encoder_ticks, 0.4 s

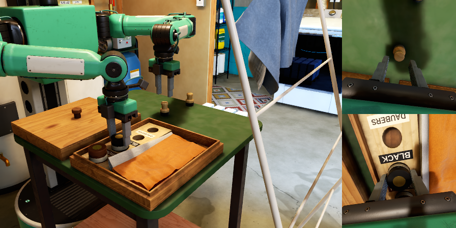R joints 93 36 -99 85 -87 83 -41, 669 -204 52, 1 0 -100, 100 1 1, 47. L joints 91 31 -89 99 91 -92 -21, 582 102 92, -1 1 -100, 100 1 -1, 43. Torso joints 547. Base. Camera 1243 -689 435, -58 72 -39, 78 62 -1
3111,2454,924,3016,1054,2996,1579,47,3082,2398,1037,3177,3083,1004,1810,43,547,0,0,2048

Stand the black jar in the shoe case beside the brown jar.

3110,2452,924,3014,1054,2996,1579,58,3074,2398,1034,3177,3075,1010,1810,43,547,0,0,2048
